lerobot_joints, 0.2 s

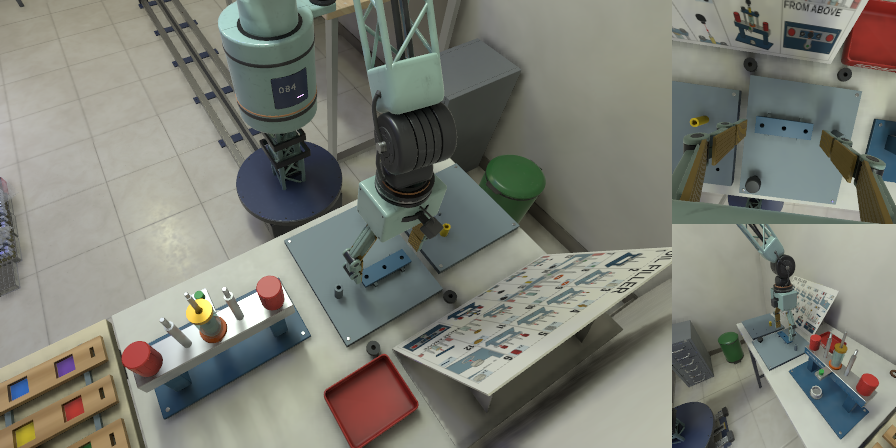R joints 9 45 96 0 39 -9, 844 -124 55, 0 0 -100, 0 -100 0, 138. Torso joints 153. Base. Camera 1126 -412 764, -48 28 -83, 51 86 0
{"j1.pos": 8.6, "j2.pos": 45.4, "j3.pos": 95.9, "j4.pos": -0.1, "j5.pos": 38.7, "j6.pos": -8.7, "grip.pos": 79, "t1.pos": 153.3, "forward.pos": 0.0, "left.pos": 0.0, "turn_left.pos": 0.0}

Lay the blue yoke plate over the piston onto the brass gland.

{"j1.pos": 8.7, "j2.pos": 45.8, "j3.pos": 95.9, "j4.pos": -0.1, "j5.pos": 38.3, "j6.pos": -8.7, "grip.pos": 79, "t1.pos": 153.3, "forward.pos": 0.0, "left.pos": 0.0, "turn_left.pos": 0.0}
